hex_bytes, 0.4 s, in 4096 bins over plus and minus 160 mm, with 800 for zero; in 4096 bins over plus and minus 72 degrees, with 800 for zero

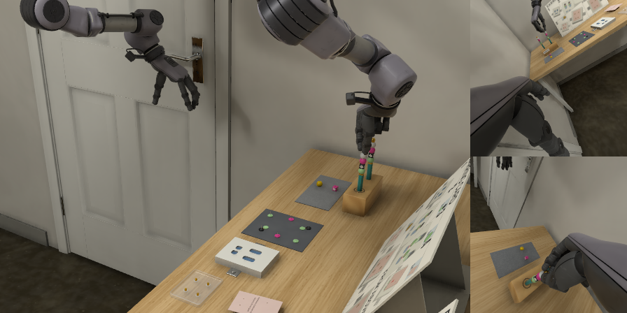R 303 534 1194, -1 100 -2, -1 2 100, 2, tips 14 38 124, 21 56 125, 5 54 125, -12 41 59, -27 38 54. L -177 563 1565, 0 100 -1, -94 0 35, 96, tips 15 12 123, 26 -105 124, 5 -106 125, -16 -106 122, -40 -102 103. Base. Camera 699, 0 42 91, 100 -1 0

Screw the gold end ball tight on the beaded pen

8078117FB7F5807AB7FFF8008008008008008008008008008008007F47FF8027F2800800800800800800000800800800800800800800800800800800800800800800800800800
